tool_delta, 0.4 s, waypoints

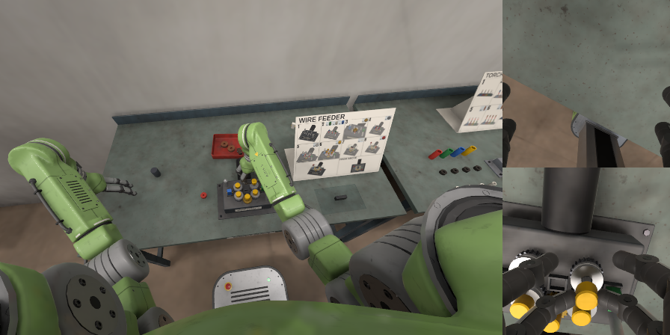R 6 709 395, 0 100 0, 95 0 30, 46, tips 18 -31 146, 18 31 146, -18 16 143, -18 -16 143. L -472 619 253, 0 100 0, 80 0 61, 126, tips 18 74 147, 18 -74 147, -18 -74 147, -18 74 147. Base. Head -8 58. Camera 825, 0 85 53, 100 0 0

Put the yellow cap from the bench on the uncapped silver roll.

R500500504500500500501t500500500i500500500m500483492r500517492 L500500500 E499499
